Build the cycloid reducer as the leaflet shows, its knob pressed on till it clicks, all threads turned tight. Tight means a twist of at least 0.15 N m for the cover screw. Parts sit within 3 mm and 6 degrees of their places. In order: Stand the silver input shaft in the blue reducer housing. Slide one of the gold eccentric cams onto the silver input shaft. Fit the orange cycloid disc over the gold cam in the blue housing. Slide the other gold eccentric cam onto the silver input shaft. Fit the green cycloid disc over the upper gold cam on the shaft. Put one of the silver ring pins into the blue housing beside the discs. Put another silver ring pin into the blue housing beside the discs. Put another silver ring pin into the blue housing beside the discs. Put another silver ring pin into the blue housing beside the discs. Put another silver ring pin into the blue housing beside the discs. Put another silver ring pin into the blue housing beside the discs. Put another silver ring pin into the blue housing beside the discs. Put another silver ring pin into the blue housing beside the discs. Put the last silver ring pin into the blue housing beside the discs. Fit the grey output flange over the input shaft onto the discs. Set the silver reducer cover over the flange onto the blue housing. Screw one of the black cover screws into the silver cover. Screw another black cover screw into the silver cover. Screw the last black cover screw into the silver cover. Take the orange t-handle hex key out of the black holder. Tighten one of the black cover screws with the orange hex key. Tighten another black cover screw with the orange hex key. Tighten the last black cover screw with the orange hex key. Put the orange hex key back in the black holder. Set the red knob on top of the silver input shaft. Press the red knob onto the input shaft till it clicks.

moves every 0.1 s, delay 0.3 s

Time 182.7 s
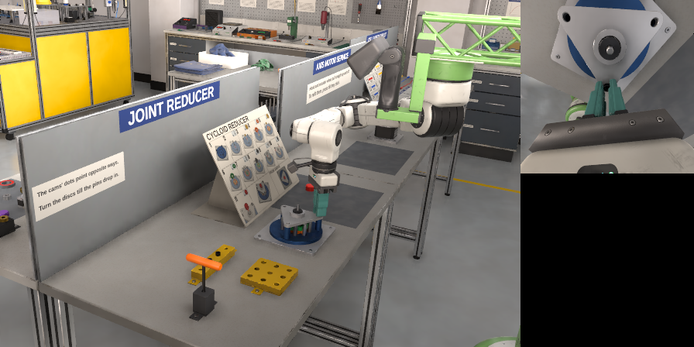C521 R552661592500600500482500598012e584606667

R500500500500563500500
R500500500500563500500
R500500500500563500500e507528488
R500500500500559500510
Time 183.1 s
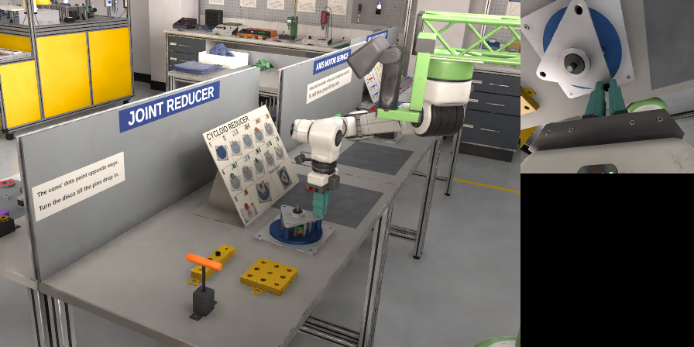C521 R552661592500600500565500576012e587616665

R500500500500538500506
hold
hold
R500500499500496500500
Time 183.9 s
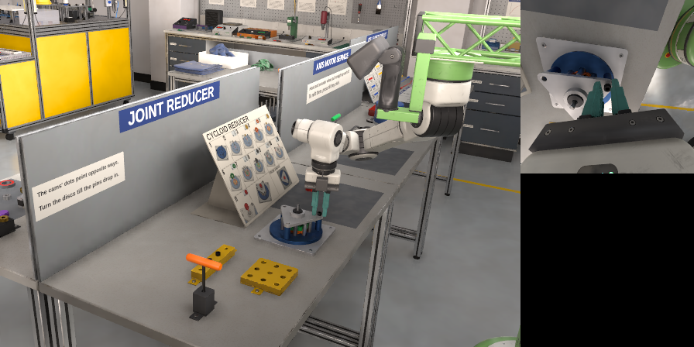C521 R551661592500600500599500486018e590629660

R501500500500438500500
R501500500500438500500
R500499499500437500500e493476506
R500499500500437500500
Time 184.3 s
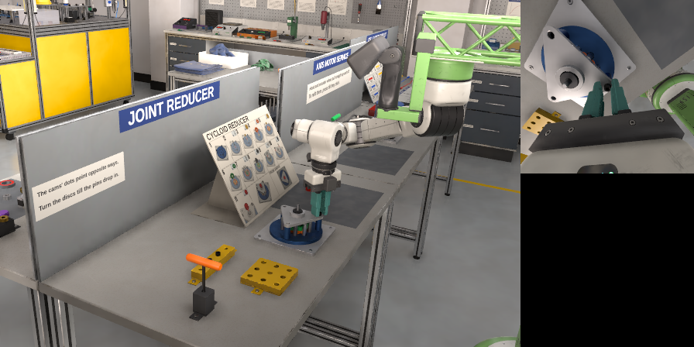C521 R551661592500600500581500559018e587619664

R500500500500438500500
R500500500500438500500e494478504
R500500500500438499500
R500499500500437499500
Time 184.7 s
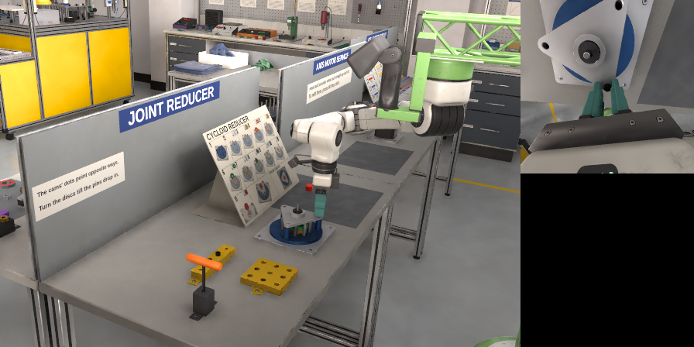C521 R551661592500600500505500600018e584608667

R500499500500437500500e496480503
R500500500499438500500
R501500500500438500500
R501499500500438500500
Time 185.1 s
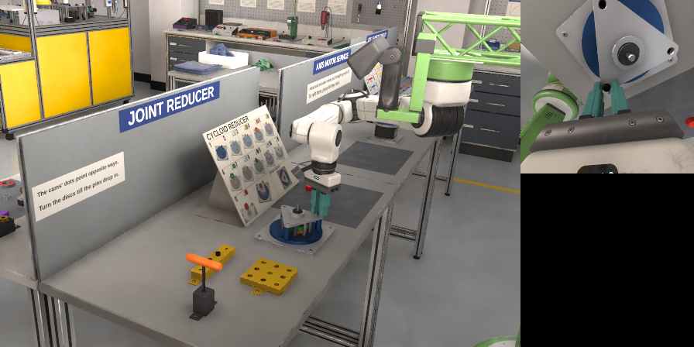C521 R551661592500600501426500567018e581598668

R500499500500437500500e496483500
R500500500500437499500
R500500500500438500500
R500499500500438500500
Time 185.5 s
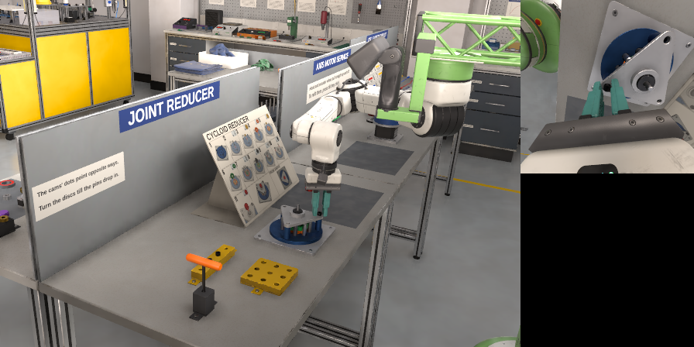C521 R552661592500600500401500484018e579590668

R500499500500438500500e496486498
R500500499500437499500
R500500500500437499500
R500500500500438500500
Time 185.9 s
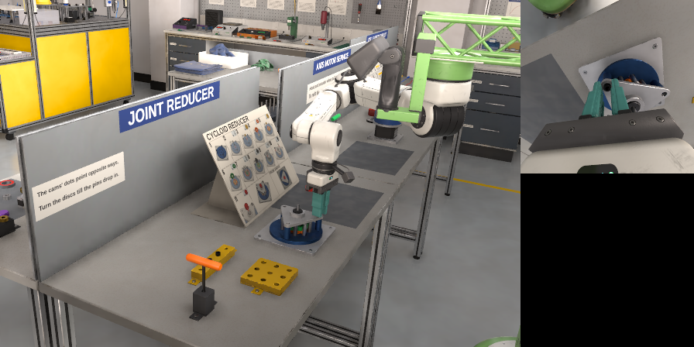C521 R552661592500600500450500413018e577583668

R500499500500438500500
R501499500500441500482e497489497
R500499500500460500500
R500500500500482500500
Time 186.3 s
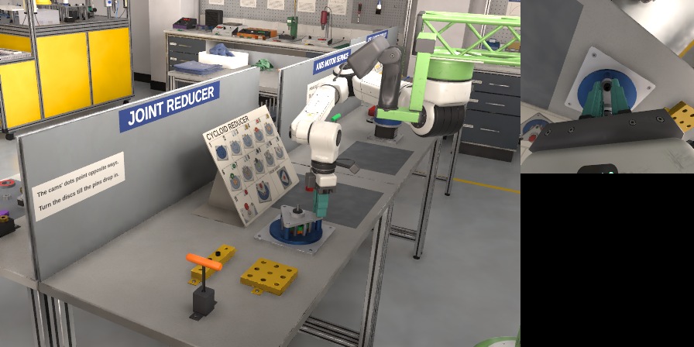C521 R551661592500600500536500407018e575577666

R500500500500495500500
hold
hold
hold
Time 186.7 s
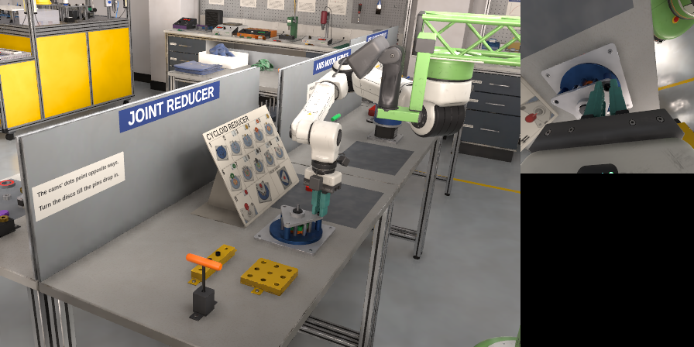C521 R552661592500600500582500442012e574574666

hold
R500500500500525500500
R500500500500550500500
R500500500500561500500
R500500500500562500500e505516504
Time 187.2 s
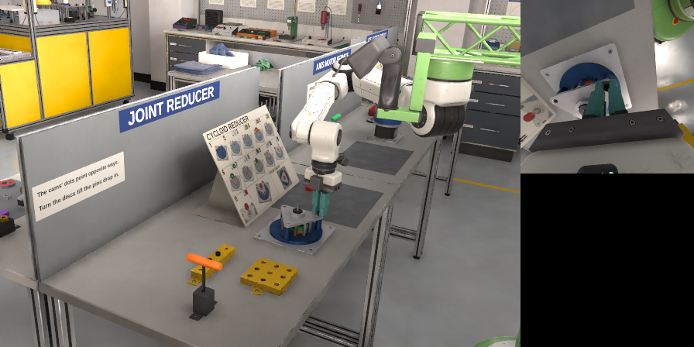C521 R552661592500600500580500440011e574573666

R500500500500563500500
R500500500500563500500
R500500500500563500500e506517504
R500500500500563500500
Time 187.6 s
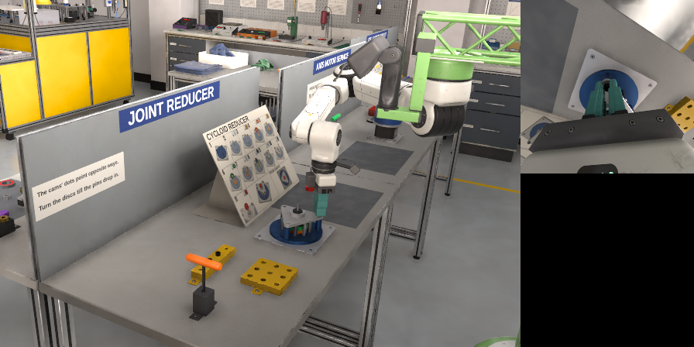C521 R552661592500600500507500400011e576578667

R500500500500563500500
R500500500500563500500e505519500
R500500500500563500500
R500500500500563500500
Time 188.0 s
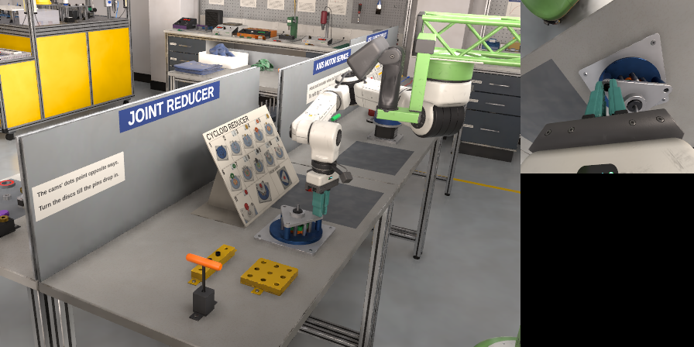C521 R552661592500600500426500432011e578585668

R500500500500563500500e506521500
R500500500500563500500
R500500500500562500500
R500500500500562500500
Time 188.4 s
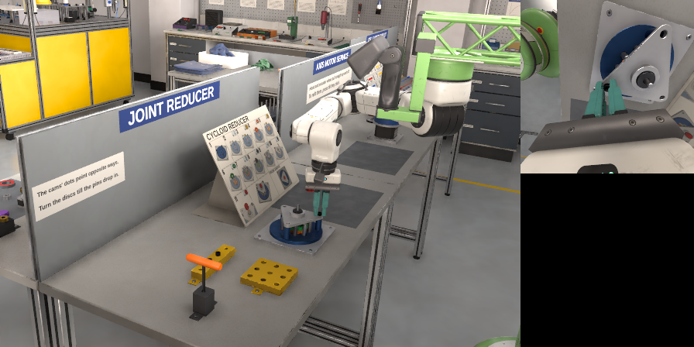C521 R552661592500600500401500516011e580592669

R500500500500563500500e506523497
R500500500500563500500
R500500500500563500500
R500500500500563500500e507525495
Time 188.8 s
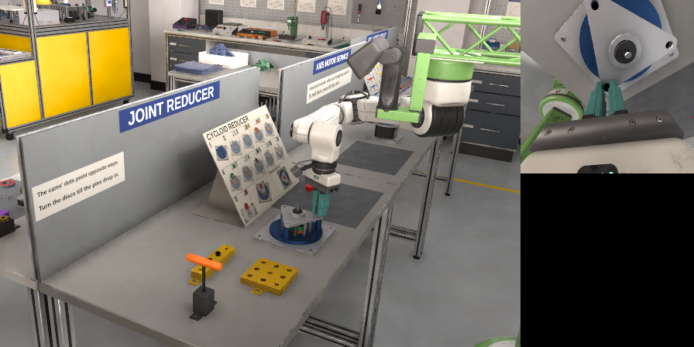C521 R551661592500600500450500587011e582601668

R500500500500563500500
R500500500500563500500
R500500500500563500500
R500500500500563500500e508529490
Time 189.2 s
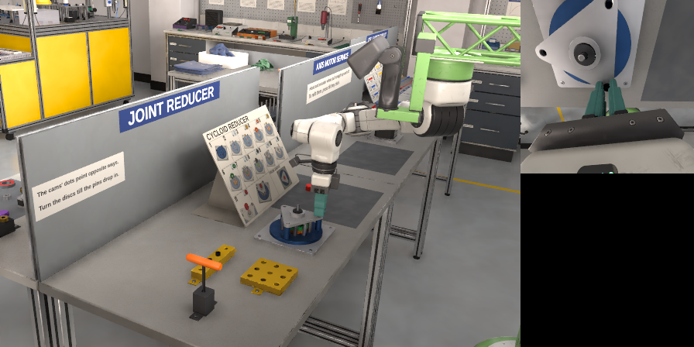C521 R551661592500600500537500593011e585611666

R500500500500563500500
R500500500500558500510
R500500500500538500508
hold
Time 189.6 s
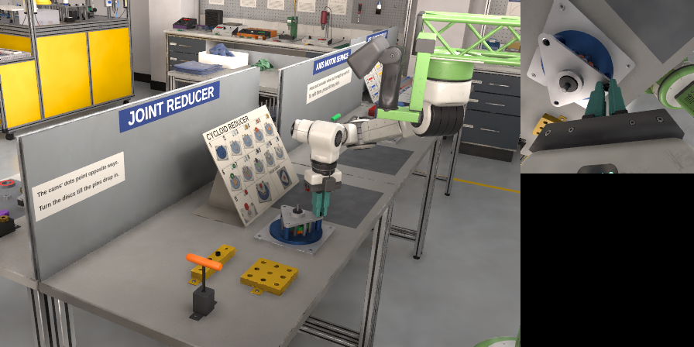C521 R552661592500600500596500529011e588622663

hold
hold
hold
hold
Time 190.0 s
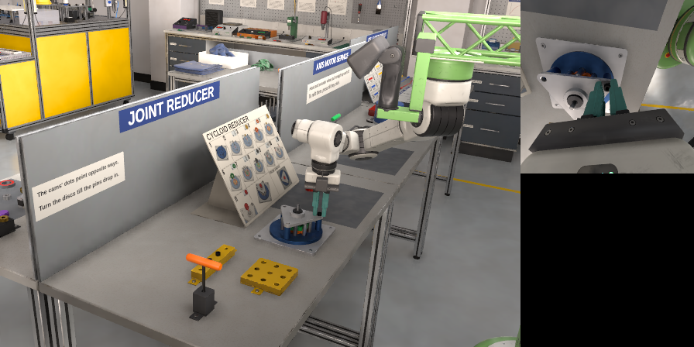C521 R551661592500600500599500484018e590629660

hold
R500493500500499500504e495490504
R500486499500497500500e488476509
R497485498500485500500e481456514
R493489494500471500500e475441515
R483491488500460500500e466436507
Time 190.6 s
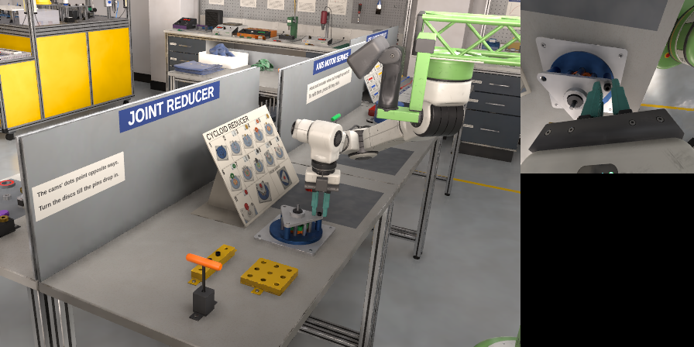C521 R551660592500600500599500485019e589627660

R472493481499453500500e461454492
R462495474499451500500
R456497469499451500500
R453500467500454500500
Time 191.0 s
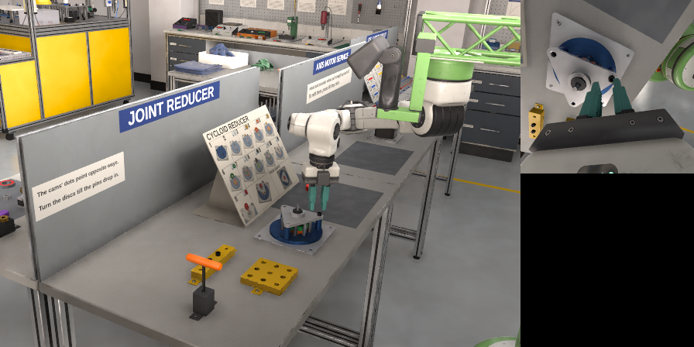C521 R548655589500600501598500521023e579606665

R452502467500456500500
R453504467500458500500
R453505467500460501500
R452506467499460501500
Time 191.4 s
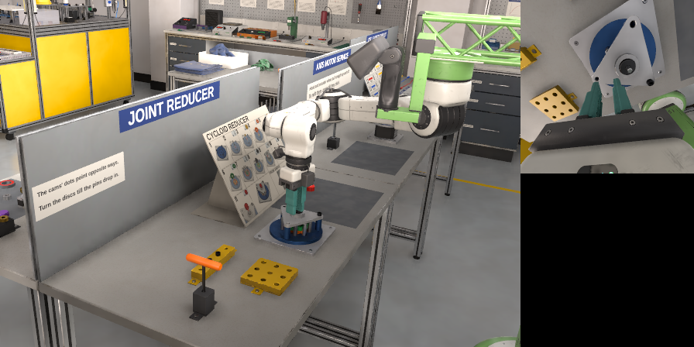C521 R530654578500600500562500578023e560597655

R452508467499459501500
R453510468500457501500
R454511468500454501500
R459512472500453500500
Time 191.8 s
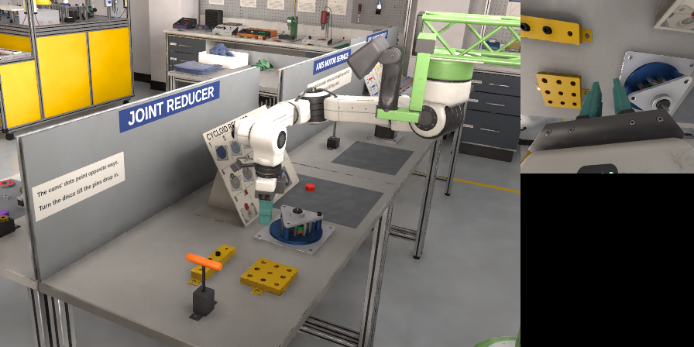C521 R510656564501600500508500600023e545594639

R465514476500453501500
R475513484500457501500
R484513490499463501500
R493515496500473500500
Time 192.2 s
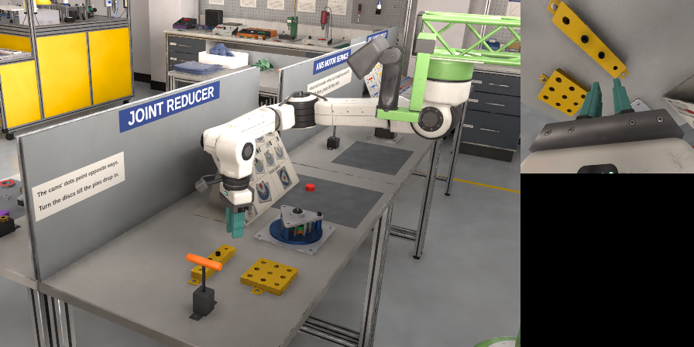C521 R491660552501600500447500585023e535594621

R497517499500483500500
R499516500500492500500
R500513500500497500476
R501509500
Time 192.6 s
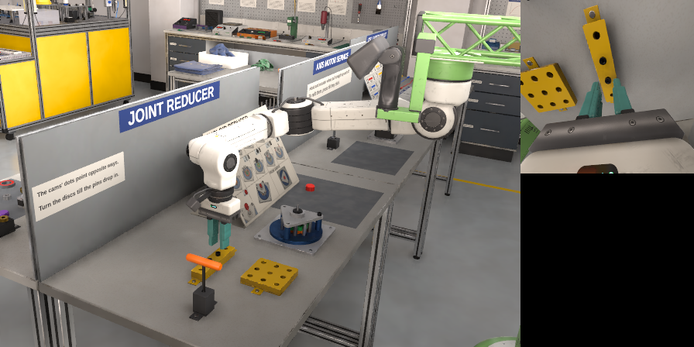C521 R483666547500600500411500546023e532596612

hold
hold
hold
hold
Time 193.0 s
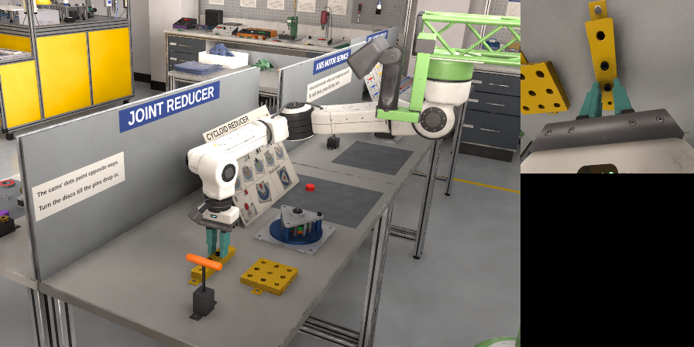C521 R483671546500600500408500539023e532599611

hold
hold
R500491500
R500482500e500494503
R501478500500495501500
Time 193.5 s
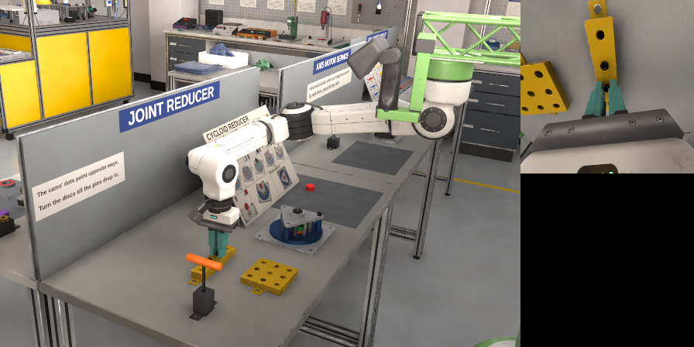C521 R483672547500600500408500539012e532599611

R502480502500487500500
R507481509500474500500
R513482519500463500500
R522483530500456500500
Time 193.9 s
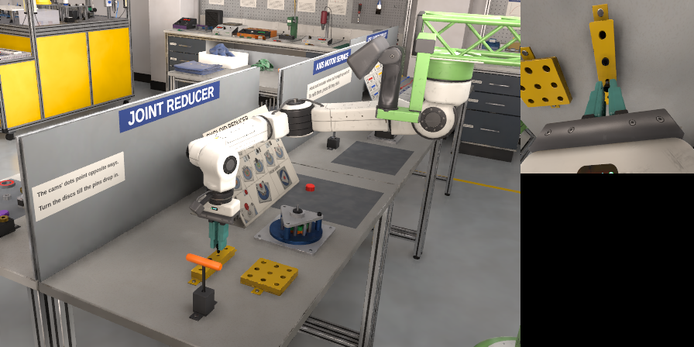C521 R483665547500600500406500535012e532597612

R528484539500455499500
R532486544500457499500
R533488545500459499500
R534489546500461499500
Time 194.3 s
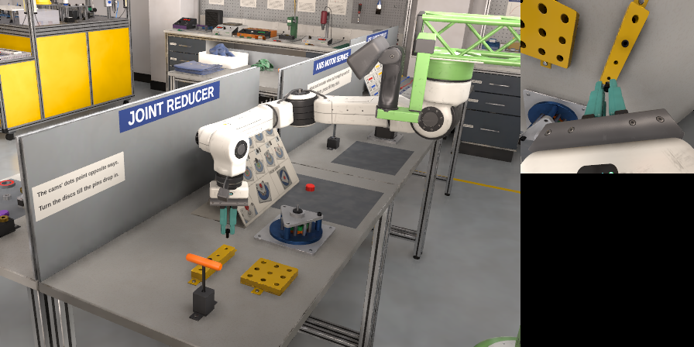C521 R490658556499600500402499482012e535592622

R534491546500462500500
R534493546500463500500e538496545
R534495546501462499500e540497542
R533497546501459499500
